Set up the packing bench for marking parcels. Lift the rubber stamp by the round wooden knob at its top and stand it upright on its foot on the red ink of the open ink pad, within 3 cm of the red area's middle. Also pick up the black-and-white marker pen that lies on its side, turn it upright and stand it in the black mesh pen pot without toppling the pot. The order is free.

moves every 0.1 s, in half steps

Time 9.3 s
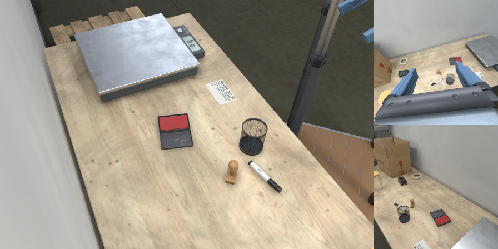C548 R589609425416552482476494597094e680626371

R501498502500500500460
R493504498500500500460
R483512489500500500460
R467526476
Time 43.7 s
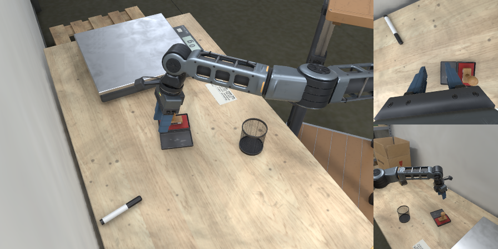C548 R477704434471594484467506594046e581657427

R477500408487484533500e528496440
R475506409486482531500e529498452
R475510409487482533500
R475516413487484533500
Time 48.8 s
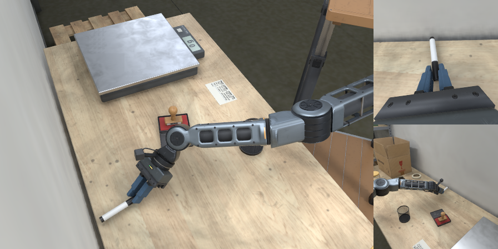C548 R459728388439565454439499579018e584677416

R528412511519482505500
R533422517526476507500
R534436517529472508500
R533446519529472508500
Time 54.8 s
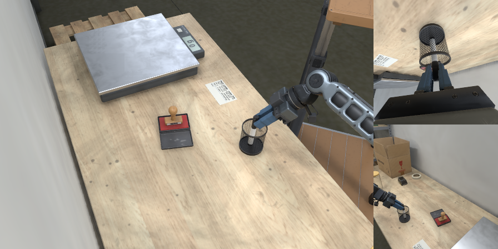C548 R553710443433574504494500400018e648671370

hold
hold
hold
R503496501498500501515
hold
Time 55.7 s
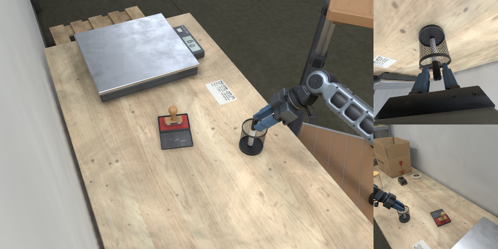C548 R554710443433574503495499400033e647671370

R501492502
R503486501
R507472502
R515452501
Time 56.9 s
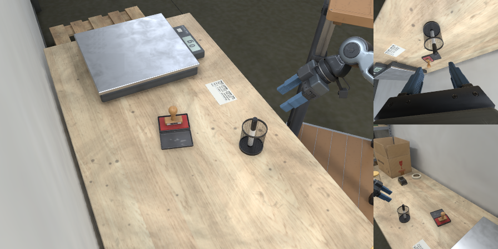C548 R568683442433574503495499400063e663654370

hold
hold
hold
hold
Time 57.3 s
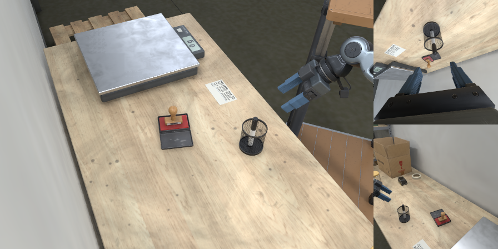C548 R569683442433574503495500400070e663654370

hold
hold
hold
hold
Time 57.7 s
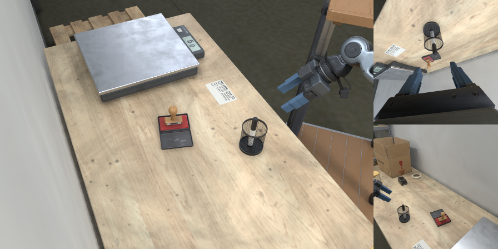C548 R569683442433574503495500400070e663654370

hold
hold
hold
hold
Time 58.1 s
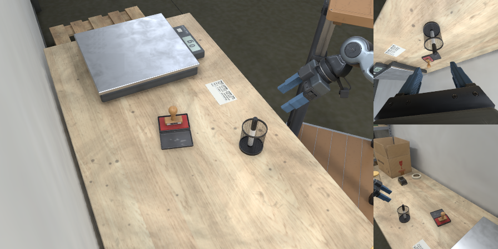C548 R569683442433574503495500400070e663654370

done
